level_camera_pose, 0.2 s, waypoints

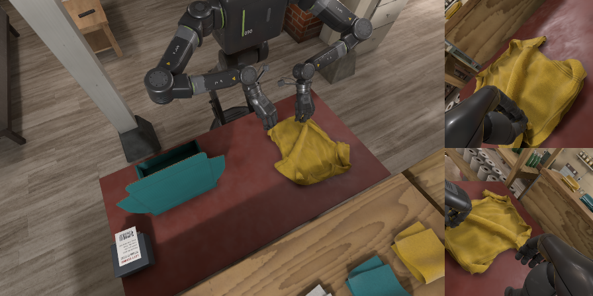R 142 781 560, 0 100 0, 72 0 -69, 47, tips 15 16 124, 21 78 125, 4 77 126, -13 78 122, -27 81 109. L 320 898 648, 0 100 0, -19 0 98, 0, tips 15 -46 123, 22 -52 126, 3 -55 126, -13 -51 122, -29 -54 110. Base. Camera 932, -4 88 48, 100 5 0
R536695390500600500572500431047t500500500i500500500m500500500r500500500l500500500 L580725412500600500481500598000t500500500i500500500m500500500r500500500l500500500 B500500500

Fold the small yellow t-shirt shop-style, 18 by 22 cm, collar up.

Rr500500501l499500501 L580724412500600500481500598038t501529501i499476499m501477499r500476500l502476500
